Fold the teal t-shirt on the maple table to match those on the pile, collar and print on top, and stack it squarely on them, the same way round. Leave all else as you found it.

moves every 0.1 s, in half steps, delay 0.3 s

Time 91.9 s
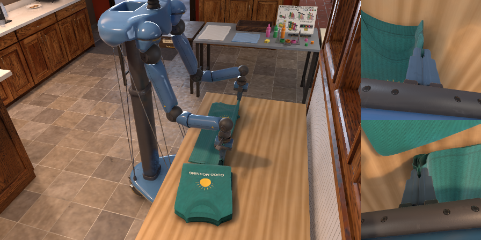C536 R544794560494600502405494530004e480741600 L593794712494600502595506470004e518741717

R524522492502500504500 L522522493502500507500
R522522493502502504500 L522520493
R521520495500502506500 L521520495502500504500
R518518495502500507500 L518518495503500506500
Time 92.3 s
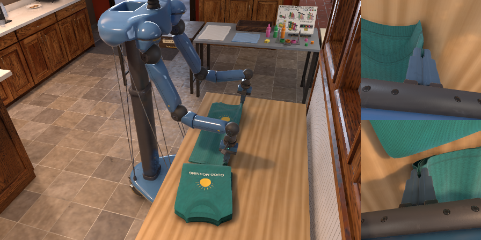C536 R550800558490599503405490529004e487737596 L598800710490599503595510470004e526737716

R517516494 L517516494502500504500
R514514494502500504500 L515516495502500504500
R511512497502500504500 L511512497
R510508498500500503500 L508508497500500503500
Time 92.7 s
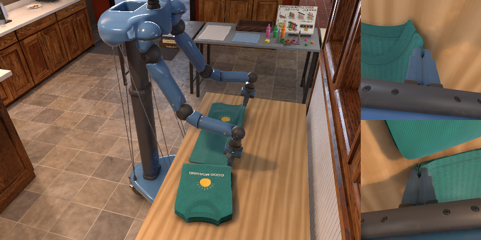C536 R554804557486599505406485530004e495733593 L603804709486599505594515471004e534733714

R504504498 L504504498
hold
hold
hold
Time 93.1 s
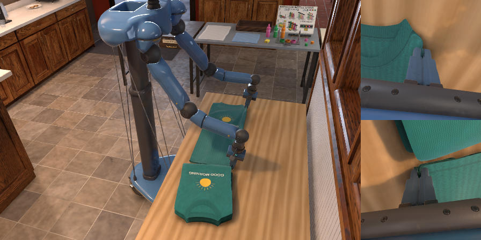C536 R557807556484598505406483530004e499730591 L605807708483598505594518471004e538729713

hold
hold
R500500500500500500512 L500500500500500500512
hold
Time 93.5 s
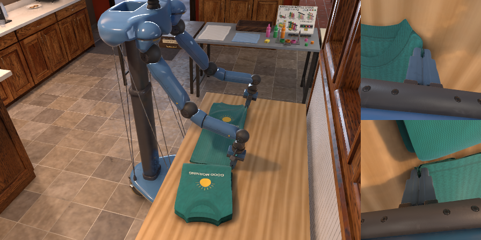C536 R557807556484599505406483530004e499730591 L605807708483598505594517471004e538729714

hold
hold
hold
hold
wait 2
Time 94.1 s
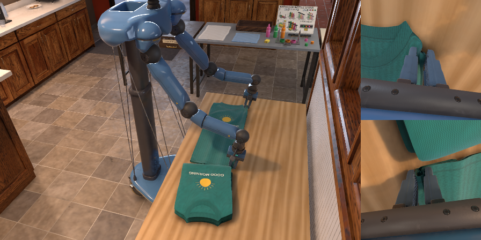C536 R557807556484599505406483530016e499730591 L605807708483598505594518471016e538729714

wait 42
R500498500500500500509 L500498500500500500509
R504498498 L506498500500500497500
R508498497500500497518 L510498498498500496518
R511498497498500496500 L511500497498500496500
R511498497497500494522 L513498495498500496518
R511496497498500493500 L513496495498500496500
